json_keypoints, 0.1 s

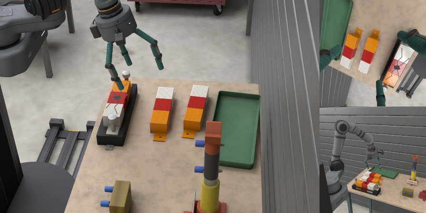R 516 -123 223, 31 -2 -95, -47 -87 -13, 128. Base. Camera 771 -1343 1084, -12 78 -62, 99 14 -2
{"arm": {"points": [478.5, -120.2, 336.6, 550.5, -58.3, 232.4, 480.6, -187.2, 212.6]}, "base": [0.0, 0.0, 0.000]}

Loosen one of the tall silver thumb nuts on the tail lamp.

{"arm": {"points": [460.3, -140.3, 329.0, 549.2, -96.6, 228.7, 452.1, -205.6, 204.3]}, "base": [0.0, -0.2, 0.000]}
